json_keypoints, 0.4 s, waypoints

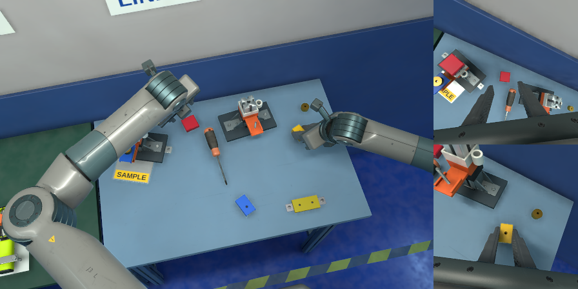R 657 -131 22, 47 19 -86, 38 -93 0, 27. L 719 215 194, 38 -8 -92, 46 -85 26, 56. Base. Camera 154 213 1123, 43 -7 -90, -22 -98 -3
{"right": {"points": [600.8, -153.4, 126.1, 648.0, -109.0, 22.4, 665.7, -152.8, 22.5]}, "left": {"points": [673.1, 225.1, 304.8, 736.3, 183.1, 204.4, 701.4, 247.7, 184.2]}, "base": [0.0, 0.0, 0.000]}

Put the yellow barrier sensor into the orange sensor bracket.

{"right": {"points": [601.1, -148.6, 170.7, 649.8, -107.5, 66.9, 664.9, -145.9, 67.0]}, "base": [0.0, -0.1, 0.000]}
